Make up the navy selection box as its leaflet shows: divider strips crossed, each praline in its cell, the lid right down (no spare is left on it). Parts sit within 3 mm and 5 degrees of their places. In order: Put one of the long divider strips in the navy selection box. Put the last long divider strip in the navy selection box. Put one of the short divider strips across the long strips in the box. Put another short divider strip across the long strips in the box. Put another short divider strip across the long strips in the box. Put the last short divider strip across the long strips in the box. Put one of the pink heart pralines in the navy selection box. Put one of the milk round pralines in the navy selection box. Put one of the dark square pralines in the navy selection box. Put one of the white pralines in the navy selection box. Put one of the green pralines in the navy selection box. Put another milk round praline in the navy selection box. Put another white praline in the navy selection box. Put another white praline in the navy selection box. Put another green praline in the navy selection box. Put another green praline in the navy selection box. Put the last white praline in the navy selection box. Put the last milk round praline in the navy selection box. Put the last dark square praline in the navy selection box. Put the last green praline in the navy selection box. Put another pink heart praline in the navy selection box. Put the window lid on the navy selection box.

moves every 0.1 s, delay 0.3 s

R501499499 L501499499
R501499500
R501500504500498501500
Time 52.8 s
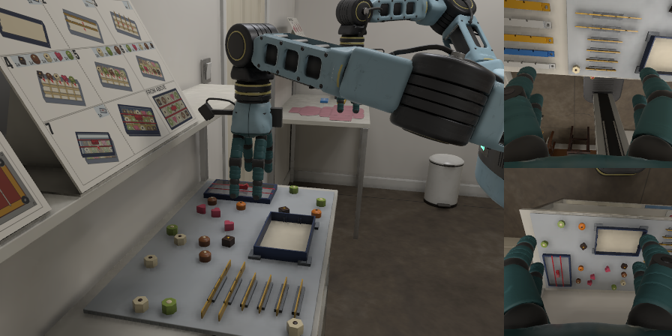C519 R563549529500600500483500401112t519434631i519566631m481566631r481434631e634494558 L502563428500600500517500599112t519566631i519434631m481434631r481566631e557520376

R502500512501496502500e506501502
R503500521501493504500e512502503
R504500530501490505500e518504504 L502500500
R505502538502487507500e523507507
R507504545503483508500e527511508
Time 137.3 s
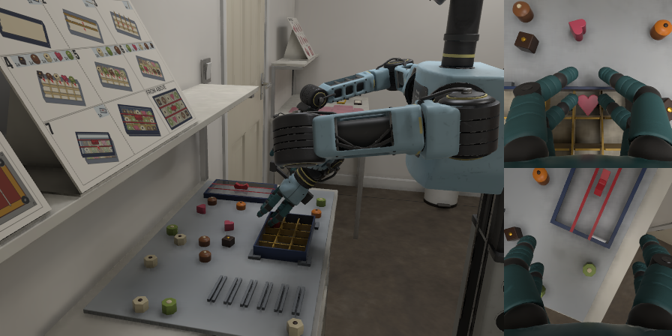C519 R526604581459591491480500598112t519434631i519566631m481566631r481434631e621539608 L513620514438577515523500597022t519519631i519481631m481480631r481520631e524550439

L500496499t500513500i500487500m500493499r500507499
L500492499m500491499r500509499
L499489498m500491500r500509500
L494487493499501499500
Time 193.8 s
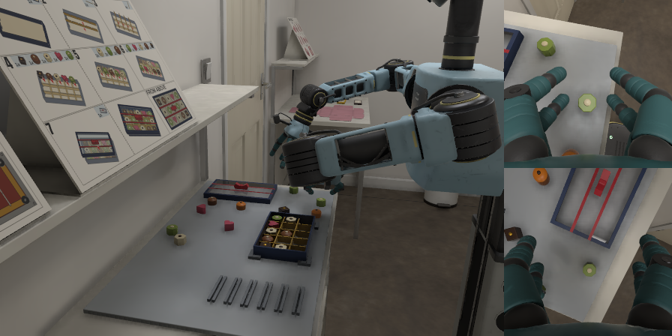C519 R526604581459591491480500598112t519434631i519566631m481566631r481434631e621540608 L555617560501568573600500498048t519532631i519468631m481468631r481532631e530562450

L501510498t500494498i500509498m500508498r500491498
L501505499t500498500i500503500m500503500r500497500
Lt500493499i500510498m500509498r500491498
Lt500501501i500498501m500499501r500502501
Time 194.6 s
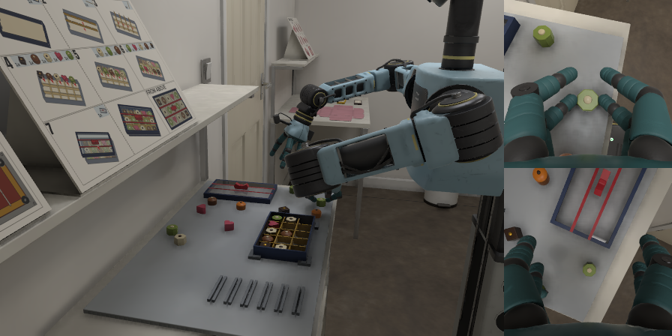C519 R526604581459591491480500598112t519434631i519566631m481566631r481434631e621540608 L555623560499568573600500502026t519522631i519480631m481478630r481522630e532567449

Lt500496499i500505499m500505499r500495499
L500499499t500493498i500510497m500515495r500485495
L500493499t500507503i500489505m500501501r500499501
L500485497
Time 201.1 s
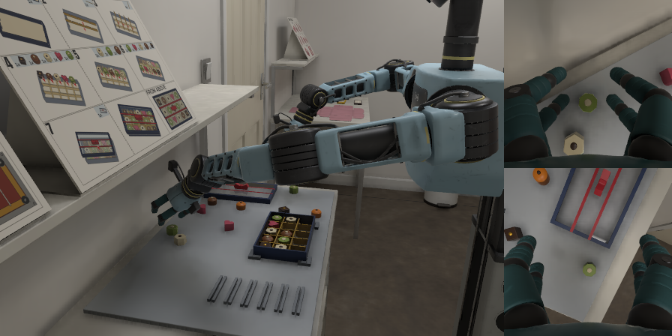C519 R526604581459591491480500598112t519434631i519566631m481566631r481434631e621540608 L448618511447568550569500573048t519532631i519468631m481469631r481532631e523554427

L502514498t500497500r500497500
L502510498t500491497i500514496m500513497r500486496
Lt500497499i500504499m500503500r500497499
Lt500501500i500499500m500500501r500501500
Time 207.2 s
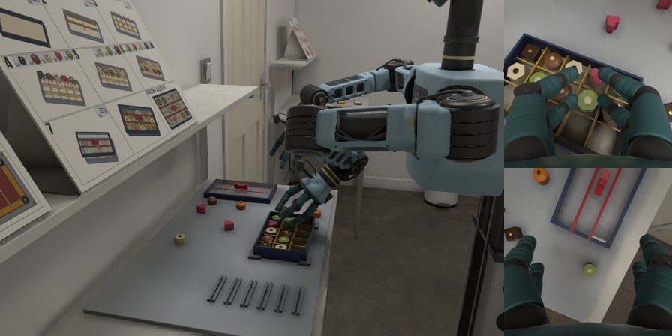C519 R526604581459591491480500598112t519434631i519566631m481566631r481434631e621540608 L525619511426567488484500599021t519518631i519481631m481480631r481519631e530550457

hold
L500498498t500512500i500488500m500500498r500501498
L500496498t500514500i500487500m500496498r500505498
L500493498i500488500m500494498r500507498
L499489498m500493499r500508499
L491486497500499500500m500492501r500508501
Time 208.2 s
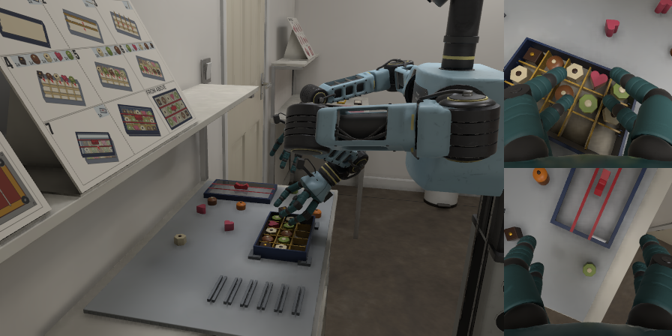C519 R526604581459591491480500598112t519434631i519566631m481566631r481434631e621540608 L524616510426566488484500599048t519532631i519468631m481473630r481528629e530549456

L438496486501497496500m500499500
L436498485501497496500
L436498485501497496500
L436499485501497497500
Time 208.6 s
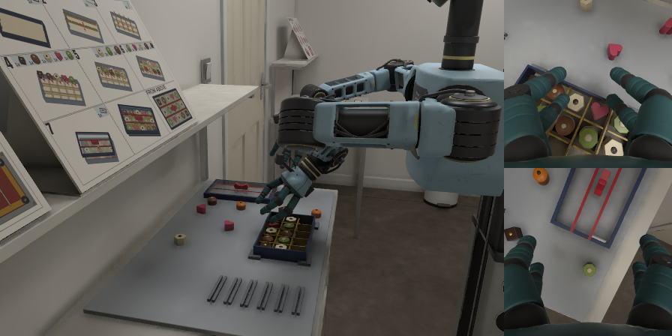C519 R526604581459591491480500598112t519434631i519566631m481566631r481434631e621540608 L509613508429568486481501598048t519532631i519468631m481469631r481532631e526545449

L436499485502497497500
L436500485502498497500
L437501485502498497500
L441503486501498497500
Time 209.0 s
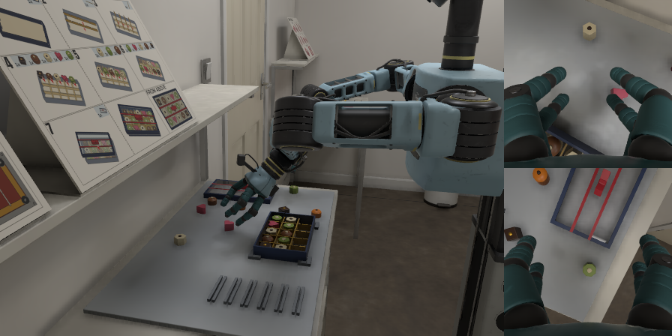C519 R526604581459591491480500598112t519434631i519566631m481566631r481434631e621540608 L487613503433572483477501597048t519532631i519468631m481468631r481532631e523543442

L448506487501498498500
L462510491501499499500
L476512494501499500500
L488509496501500500500
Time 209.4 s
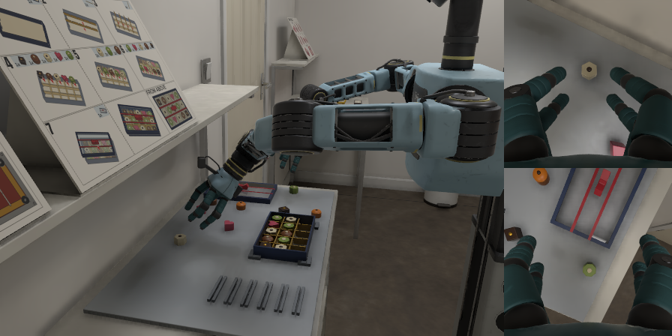C519 R526604581459591491480500598112t519434631i519566631m481566631r481434631e621540608 L465614498437575482474501596048t519532631i519468631m481468631r481532631e523545440

hold
hold
hold
L502507499t500495500i500505500m500505500r500495500
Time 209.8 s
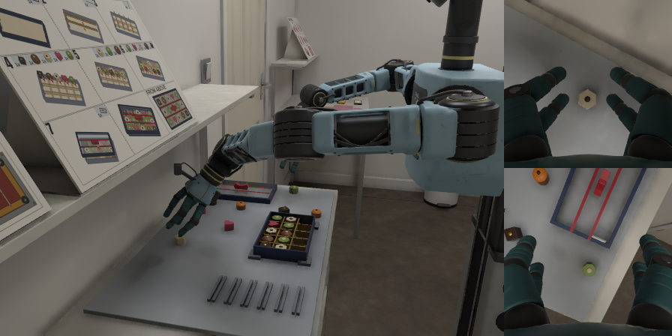C519 R526604581459591491480500598112t519434631i519566631m481566631r481434631e621540608 L454617496438577481472501596048t519532631i519468631m481468631r481532631e524549443

L503513499500502500500
L503516499t500495500i500505500m500505500r500495500
L502514498t500495500i500506500m500506500r500495500
L502510499501500500500t500494499i500510498m500510498r500490498
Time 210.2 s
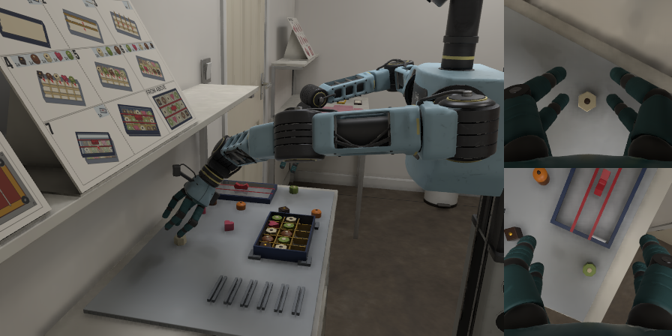C519 R526604581459591491480500598112t519434631i519566631m481566631r481434631e621540608 L454618496438577482473500596047t519531631i519468631m481468631r481531631e524549443

Lt500497500i500503500m500503500r500497500
Lt500493498i500511497m500511497r500488497
Lt500501500i500498500m500498500r500502500
hold
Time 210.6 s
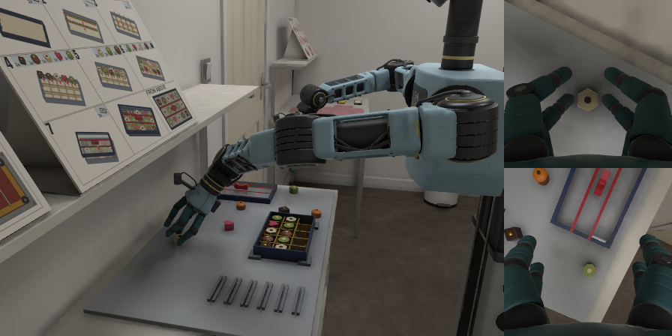C519 R526604581459591491480500598112t519434631i519566631m481566631r481434631e621540608 L455624496438577483474501597033t519524631i519476631m481476631r481524631e525552444

Lt500498501i500501501m500498501r500502501
L500499498t500495499i500509498m500509498r500491498
L500500498t500486495i500522492m500522492r500478492
Lt500498500i500502500m500503500r500497500
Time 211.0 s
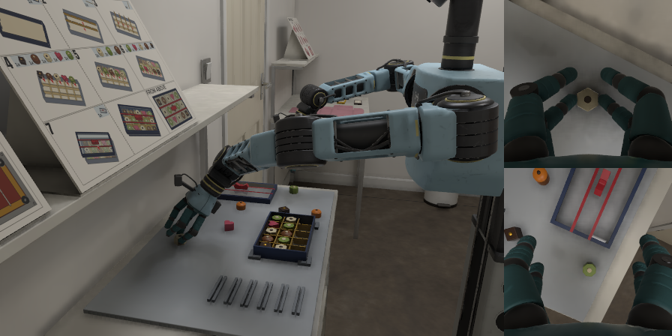C519 R526604581459591491480500598112t519434631i519566631m481566631r481434631e621540608 L455624496438577483474500597027t519522630i519479630m481478630r481522630e525552444

L501499498t500493498i500509497m500514495r500486495
L501492498t500490496i500513493m500525489r500475489
L503485498t500490496i500514493m500523490r500477490
L512475499t500508504i500488505m500501501r500499501
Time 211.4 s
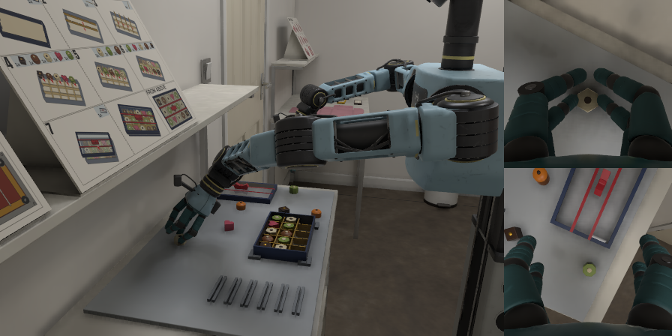C519 R526604581459591491480500598112t519434631i519566631m481566631r481434631e621540608 L455624496438577483474500597005t519513628i519492627m481481630r481519630e525552444

L525471499
L542473500
L556480500500499500500m500503500
L565489501t500501500
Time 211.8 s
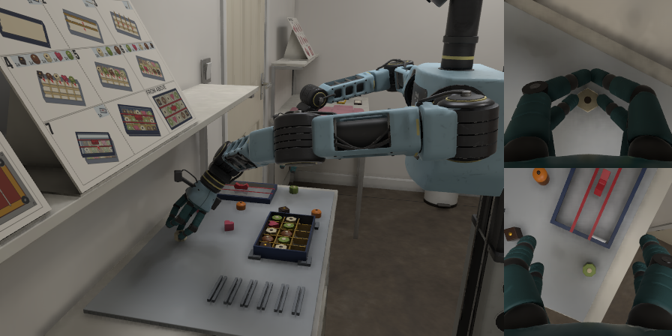C519 R526604581459591491480500598112t519434631i519566631m481566631r481434631e621540608 L456620496438577483474500597000t519510627i519496626m481481630r481519631e524550442

L569495501m500504499r500497499
L569498501r500496499
L570500501499498499500m500504499
L570500501m500505499r500495499
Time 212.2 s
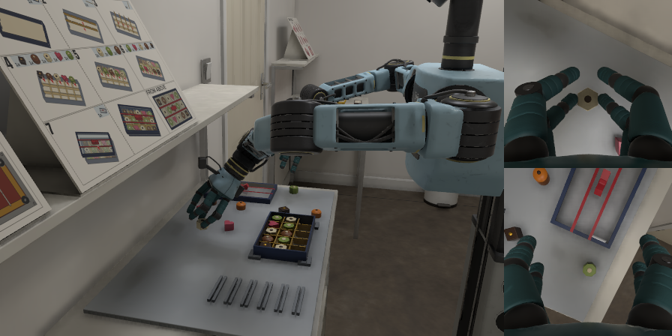C519 R526604581459591491480500598112t519434631i519566631m481566631r481434631e621540608 L472612496437576484474499597019t519518631i519483631m481480632r481520632e522543435

L570500501
L570500501
L569501501500498500500m500505498r500494498e505504523
L565502501m500506498e508495532
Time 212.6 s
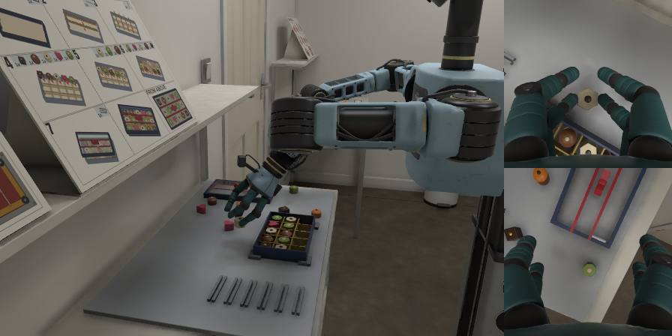C519 R526604581459591491480500598112t519434631i519566631m481566631r481434631e621540608 L496612497438576483473499596020t519518631i519482631m481480632r481520632e522542435

L559504501e510487536
L545507500499499499500r500494498e510490531
L531509500m500507498
L517508499r500493498
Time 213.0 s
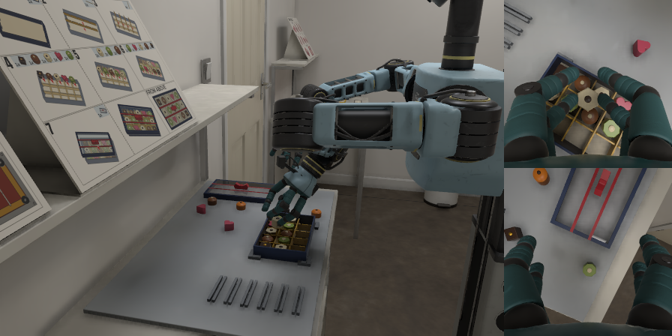C519 R526604581459591491480500598112t519434631i519566631m481566631r481434631e621540608 L519612498438576483472498596020t519518631i519482631m481480632r481520632e524543442

hold
hold
hold
Lm500508497
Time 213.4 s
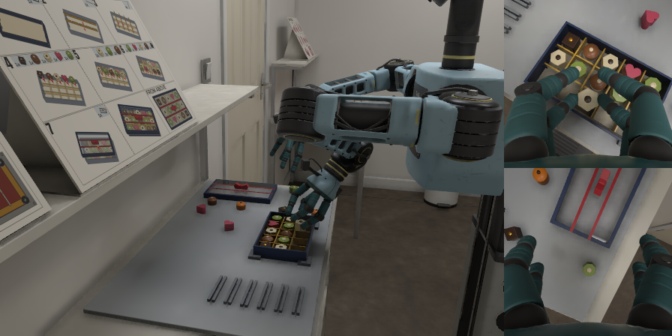C519 R526604581459591491480500598112t519434631i519566631m481566631r481434631e621540608 L531615498438576482471499596020t519518631i519482631m481480632r481519631e526541451

L501500499r500492497
L502504499499500502500
L502507500499501504500m500508497
L502509500498501505500m500509497
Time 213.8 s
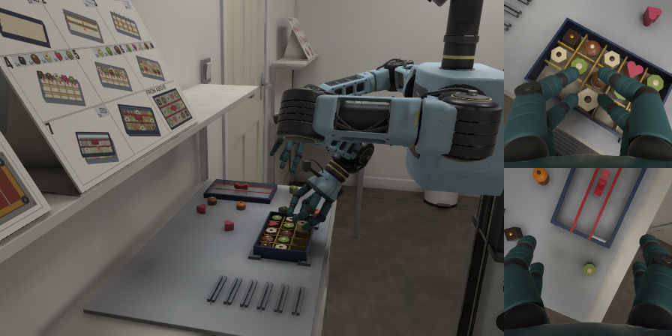C519 R526604581459591491480500598112t519434631i519566631m481566631r481434631e621540608 L532615498438577481471500596020t519518631i519482631m481481631r481519632e526541451

L502509500499500505500r500491497
L502506500499500503500
hold
L501500499
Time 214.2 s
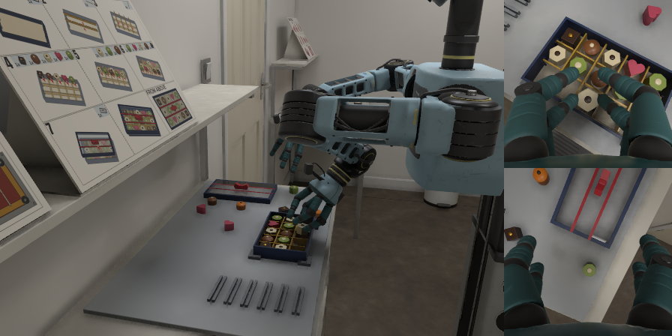C519 R526604581459591491480500598112t519434631i519566631m481566631r481434631e621540608 L532617498435574481472500596020t519518631i519482631m481481631r481519631e528542453

Lm500510497r500490497
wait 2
R496500497500502501500t500506500i500494500m500494500r500506500 L499499498t500506500i500493500m500504498r500496498
R490501495500505502500t500512500i500488500m500488500r500512500 L499497498t500514500i500485500m500494499r500506499
R480503492500510503500t500512500i500488500 L499493498m500492499r500508499
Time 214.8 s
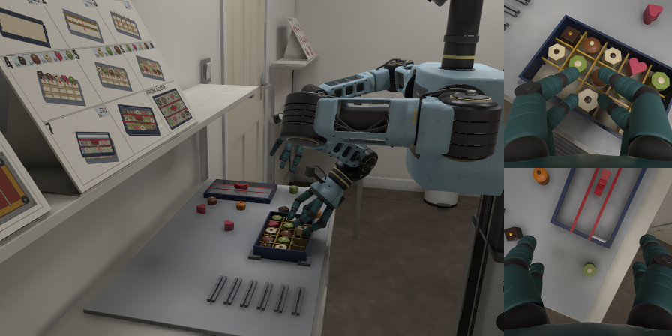C519 R526604581459591491480500598112t519434631i519566631m481566631r481434631e621540608 L532619499434572480472500596020t519518631i519482631m481481631r481519631e528544455

R472504489500514504500t500511500i500489500m500489500r500511500 L499489497i500491500m500490499r500510499
R464505486500518505500t500511500i500489500m500489500r500511500 L495487490501503499500m500491501r500509501
R459506484500520506500t500511500i500489500m500489500r500511500 L490486481501507498500m500494501r500506501
R456507482501522506500t500511500i500489500m500489500r500511500 L481487468501512496500
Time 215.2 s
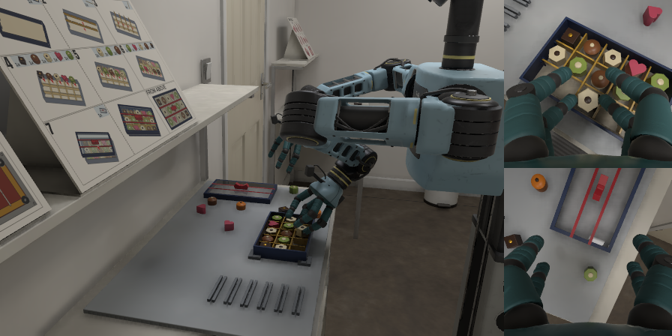C519 R523604580457590493485500599095t519445631i519556632m481556632r481444632e618539608 L532618498434572480471500596042t519529631i519472631m481477630r481523630e528543454

R455507481501523507500t500511500i500489500m500489500r500511500 L475488457501516495500
R455506481502523507500t500510500i500489500m500489500r500511500 L471489449501518494500
R455506481502523507500t500505500i500491500m500491500r500509500e444503476 L470490445500520493500
R455506481502522507500t500504500i500496500m500496500r500504500e443503470 L469491444500520493500
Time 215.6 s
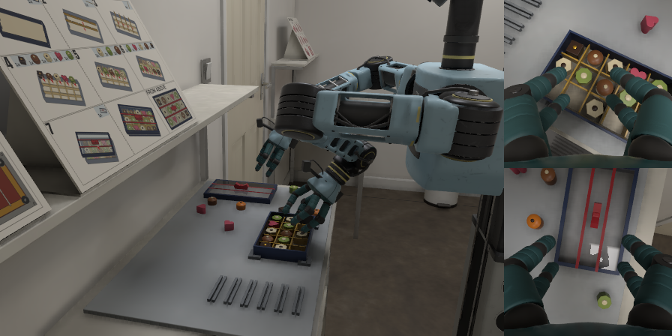C519 R510607576452588504508500600070t519458631i519544632m481545632r481455632e602538607 L528613493434574486478500598048t519532631i519468631m481469631r481531631e525538446

R455507481503522507500t500503499i500497499m500497499r500503499 L469492444499521492500e523480397
R455507481503523507500t500509498i500489498m500489498r500511498 L470492444499521492500e538498390
R456508481504523507500t500503499i500495499m500495499r500505499 L470492445499521493500e552516391
R459509481504521507500t500498500i500501500m500501500r500499500 L469492445499521493500e563530403
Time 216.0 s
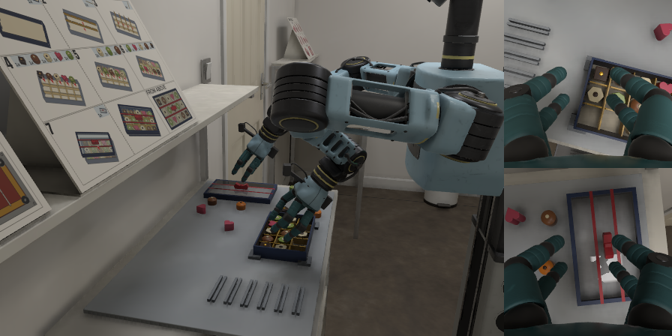C519 R494610570449584519534500594051t519466631i519534632m481534632r481466632e583538599 L518610476439579501502500600048t519532631i519468631m481468631r481532631e523527417

R463511483504519506500i500504501m500504501r500496501 L469492445498521494500e567533421
R473514487503514504500t500497501 L469492445498521494500e564533442
R482515492502510503500 L469492446497521495500e554528459
R492511497 L471493449497520495500e541520475
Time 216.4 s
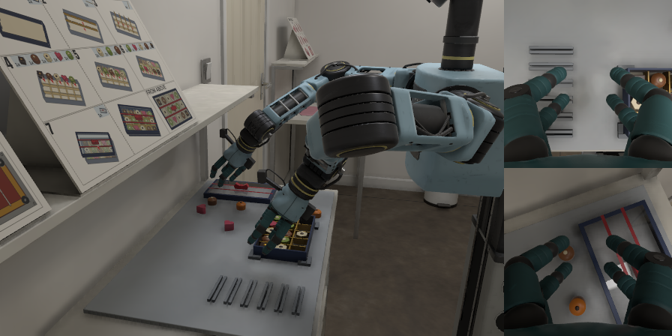C519 R478613565451580535558499582041t519471630i519529630m481529630r481471630e565542585 L507608458448584515527500596048t519532631i519468631m481468631r481532631e539529381

L474493454496518496500
L480494464497514497500
L486495474497510498500
L492497485498506498500
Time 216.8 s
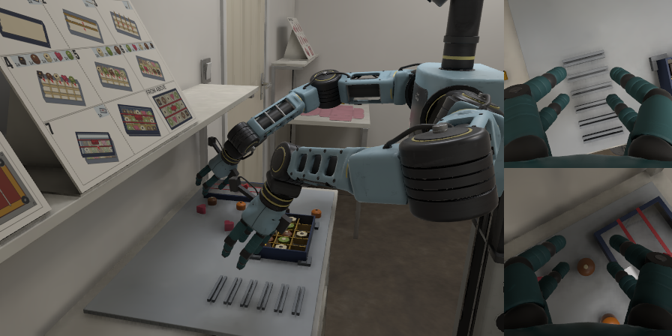C519 R470617561454577544569499573048t519468631i519532631m481532631r481468631e558547573 L497606439460588524549499587048t519532631i519468631m481468631r481532631e559539364

L497498494499503499500
L500499499
hold
hold
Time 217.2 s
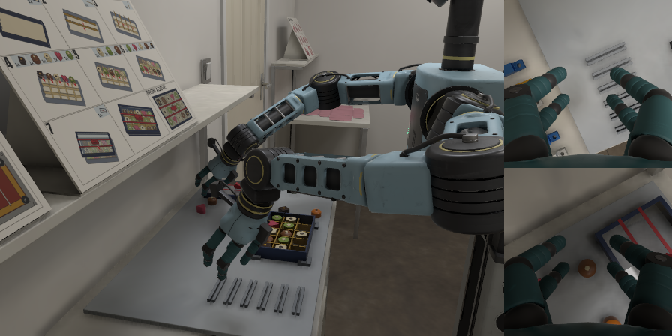C519 R470618561453577544569500573048t519468631i519532631m481532631r481468631e557547573 L491604429466590526561499579048t519532631i519468631m481468631r481532631e563540361

hold
hold
R501500501
R501500502 L502499502
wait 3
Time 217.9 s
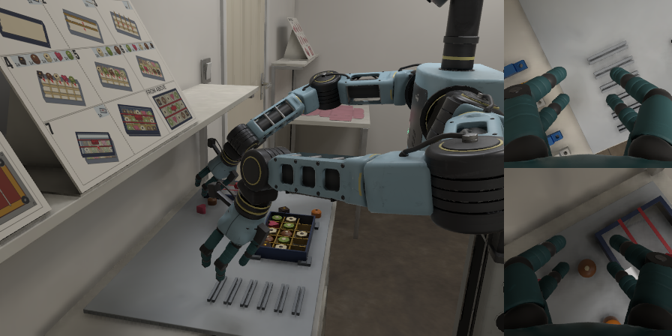C519 R470618561453577544569500573048t519468631i519532631m481532631r481468631e557547573 L490604428467591527562499579048t519532631i519468631m481468631r481532631e563540361

hold
R501507499t500505500i500495500m500495500r500505500
R501514498
R501518499t500505500i500495500m500495500r500505500
R501517500t500503499i500495499m500495499r500505499
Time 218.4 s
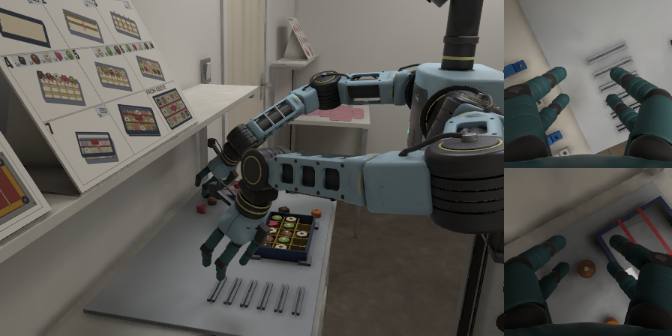C519 R470618562453577544569500573047t519468631i519532631m481532631r481468631e557547573 L491604429467591526562499579048t519532631i519468631m481468631r481532631e563540362

R502512501t500510497i500485496m500485496r500515496
Rt500504499i500494498m500494498r500506498
Rt500509498i500487496m500487496r500513496
Rt500496502i500506502m500505502r500495502
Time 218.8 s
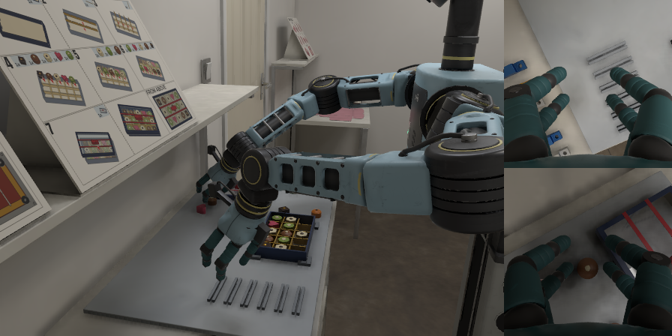C519 R470624561454577544569500573036t519474631i519526631m481526631r481474631e557550571 L491604429467591526562499579048t519532631i519468631m481468631r481532631e563540362

Rm500506502
Rt500500502i500503503m500504502r500496502
R501500500t500506499i500492499m500492498r500508498
Rt500515495i500478492m500477492r500522492
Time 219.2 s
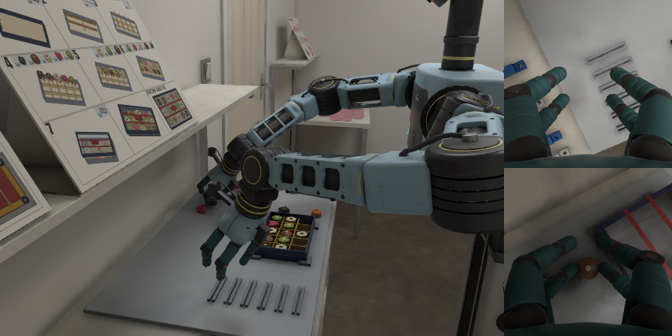C519 R470625561453577544569500573023t519479630i519518629m481522630r481478630e557551571 L491604429467591527562499579048t519532631i519468631m481468631r481532631e563540362

R501500500t500503499i500496499m500496499r500505499
R502499500t500507498i500490497m500486496r500514496
R502493501t500494503i500511504m500499501r500501501
R503486500499500500500
